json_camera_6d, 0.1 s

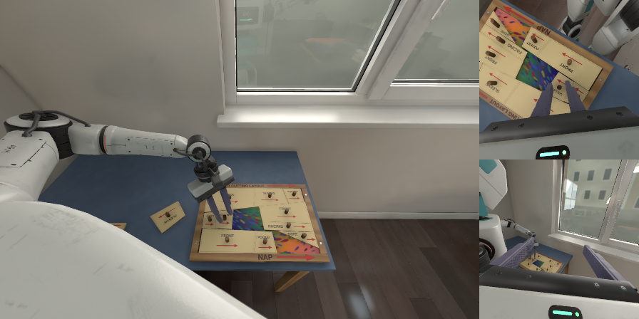R 435 108 -16, -47 -53 70, 88 -27 38, 128. L -52 188 570, 22 84 49, -77 46 -44, 32. Base. Head 26 46. Camera 587, 0 -70 -72
{"right": {"position": [0.435, 0.108, -0.016], "rotation": [0.009, -0.799, -0.601, 0.885, -0.274, 0.377], "gripper": 0.128}, "left": {"position": [-0.052, 0.188, 0.570], "rotation": [0.596, 0.281, -0.752, -0.773, 0.455, -0.442], "gripper": 0.032}, "base": [0.000, 0.000, 0.000], "head": [0.455, 0.802]}

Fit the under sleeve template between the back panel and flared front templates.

{"right": {"position": [0.435, 0.109, -0.016], "rotation": [0.009, -0.799, -0.601, 0.885, -0.274, 0.377], "gripper": 0.128}, "left": {"position": [-0.064, 0.168, 0.551], "rotation": [0.633, 0.262, -0.728, -0.739, 0.485, -0.468], "gripper": 0.032}, "base": [0.000, 0.000, 0.000], "head": [0.453, 0.799]}
